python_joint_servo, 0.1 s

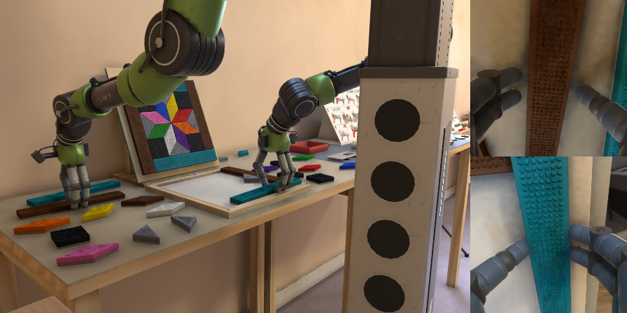R joints -41 -40 111 -40 -51 -106, 224 -169 26, 0 2 -100, -98 21 1, 34, tips 0 -26 145, 12 26 146, -12 26 147. L joints -5 13 64 14 -38 159, 592 159 14, 0 0 -100, 95 -31 0, 49, tips 0 34 145, 12 -32 147, -12 -33 147. Torso joints 816. Base. Camera -226 751 303, 51 -84 -20, -85 -52 0
right.servo_j([-0.708, -0.699, 1.934, -0.699, -0.895, -1.859])
right.gripper.move(0.034)
right.move_thumb(0.000, -0.026, 0.145)
right.move_index(0.012, 0.026, 0.146)
right.move_middle(-0.012, 0.026, 0.147)
left.servo_j([-0.088, 0.225, 1.114, 0.238, -0.665, 2.777])
left.gripper.move(0.049)
left.move_thumb(0.000, 0.034, 0.145)
left.move_index(0.012, -0.032, 0.147)
left.move_middle(-0.012, -0.033, 0.147)
torso.move(0.816)
base.move(0.000, 0.000, 0.000)

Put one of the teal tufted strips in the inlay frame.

right.gripper.move(0.020)
right.move_thumb(0.000, -0.023, 0.144)
right.move_index(0.012, 0.023, 0.145)
right.move_middle(-0.012, 0.023, 0.146)
left.gripper.move(0.042)
left.move_thumb(0.000, 0.030, 0.146)
left.move_index(0.012, -0.026, 0.147)
left.move_middle(-0.012, -0.028, 0.147)
